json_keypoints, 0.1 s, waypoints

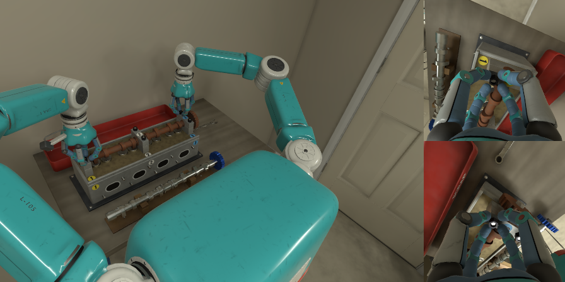R 520 -227 166, 0 0 -100, -98 19 0, 19, tips 0 -16 123, 16 0 123, 0 16 123, -16 0 123. L 475 151 166, 1 0 -100, 45 89 0, 19, tips 0 17 123, 16 0 123, 0 -16 123, -16 0 123. Base. Camera -132 300 732, 52 -57 -64, -66 -74 12
{"right": {"points": [519.9, -227.2, 286.0, 539.2, -231.2, 166.1, 501.2, -223.8, 165.9], "thumb": [0.0, -16.3, 123.3], "index": [16.2, 0.0, 123.1], "middle": [0.0, 15.8, 123.1], "ring": [-16.2, 0.0, 123.4]}, "left": {"points": [474.3, 151.3, 286.4, 484.1, 169.1, 166.5, 466.5, 133.8, 166.3], "thumb": [0.0, 16.5, 123.2], "index": [16.3, 0.0, 123.1], "middle": [0.0, -16.3, 122.7], "ring": [-16.3, 0.0, 123.3]}, "base": [0.0, 0.0, 0.000]}

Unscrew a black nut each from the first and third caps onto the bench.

{"right": {"points": [520.9, -226.5, 286.8, 530.2, -245.2, 166.8, 511.4, -208.5, 166.7], "thumb": [0.0, -17.3, 123.3], "index": [16.5, 0.0, 123.1], "middle": [0.0, 16.8, 123.1], "ring": [-16.5, 0.0, 123.4]}, "left": {"points": [474.0, 151.3, 287.2, 494.7, 155.9, 167.3, 454.6, 147.7, 167.1], "thumb": [0.0, 16.7, 123.2], "index": [17.2, 0.0, 123.1], "middle": [0.0, -16.9, 122.9], "ring": [-17.5, 0.0, 123.3]}, "base": [-0.4, 0.0, 0.000]}
